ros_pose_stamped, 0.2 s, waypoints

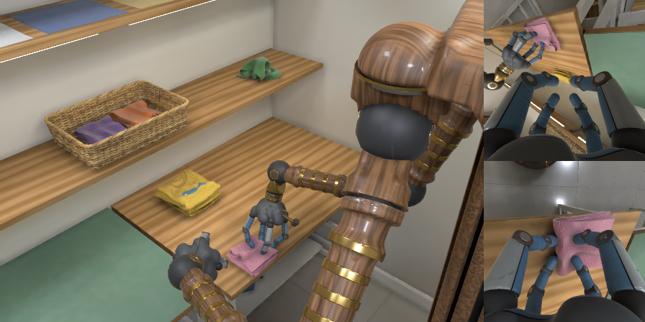R 604 7 25, 0 32 -95, 70 67 22, 48, tips 0 -33 178, 37 0 179, 0 35 179, -34 0 179. L 568 303 208, 51 -60 -61, -26 57 -78, 37, tips 0 29 179, 29 0 179, 0 -28 179, -29 0 179. Base. Camera -220 915 1196, 59 -59 -55, -72 -70 -3
right_pose: {position: {x: 0.6042, y: 0.0067, z: 0.0255}, orientation: {x: -0.376, y: -0.913, z: -0.147, w: 0.063}}
right_gripper: {position: 0.0484}
right_thumb: {thumb_x: 0.0000, thumb_y: -0.0333, thumb_z: 0.1781}
right_index: {index_x: 0.0371, index_y: -0.0004, index_z: 0.1787}
right_middle: {middle_x: -0.0001, middle_y: 0.0347, middle_z: 0.1792}
right_ring: {ring_x: -0.0339, ring_y: 0.0001, ring_z: 0.1787}
left_pose: {position: {x: 0.5681, y: 0.3034, z: 0.2085}, orientation: {x: -0.236, y: 0.867, z: -0.398, w: 0.187}}
left_gripper: {position: 0.0375}
left_thumb: {thumb_x: 0.0000, thumb_y: 0.0287, thumb_z: 0.1789}
left_index: {index_x: 0.0287, index_y: 0.0002, index_z: 0.1786}
left_middle: {middle_x: -0.0003, middle_y: -0.0284, middle_z: 0.1790}
left_ring: {ring_x: -0.0288, ring_y: 0.0000, ring_z: 0.1791}
base: {forward: 0.0000, left: 0.0000, turn_left: 0.000}

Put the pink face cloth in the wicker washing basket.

right_pose: {position: {x: 0.6038, y: 0.0079, z: 0.0238}, orientation: {x: -0.374, y: -0.911, z: -0.161, w: 0.066}}
right_gripper: {position: 0.0401}
right_thumb: {thumb_x: 0.0000, thumb_y: -0.0305, thumb_z: 0.1782}
right_index: {index_x: 0.0320, index_y: -0.0004, index_z: 0.1787}
right_middle: {middle_x: -0.0001, middle_y: 0.0288, middle_z: 0.1792}
right_ring: {ring_x: -0.0289, ring_y: 0.0001, ring_z: 0.1787}
left_pose: {position: {x: 0.5678, y: 0.3033, z: 0.2088}, orientation: {x: -0.236, y: 0.867, z: -0.398, w: 0.187}}
left_gripper: {position: 0.0378}
left_thumb: {thumb_x: 0.0000, thumb_y: 0.0288, thumb_z: 0.1789}
left_index: {index_x: 0.0292, index_y: 0.0002, index_z: 0.1790}
left_middle: {middle_x: -0.0003, middle_y: -0.0287, middle_z: 0.1792}
left_ring: {ring_x: -0.0292, ring_y: 0.0000, ring_z: 0.1792}
base: {forward: 0.0001, left: 0.0000, turn_left: 0.000}
